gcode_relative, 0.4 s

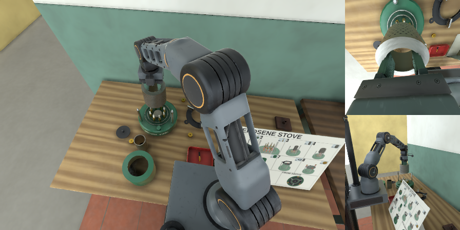R 463 336 291, -1 -1 -100, 10 -100 1, 43. Base. Head 9 58. Camera 8 178 820, 52 8 -85, 16 -99 0

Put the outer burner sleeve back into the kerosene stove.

G91 G1 X0.2 Y0.1 Z-6.7 A0.0 B0.0 C0.0 S46.1
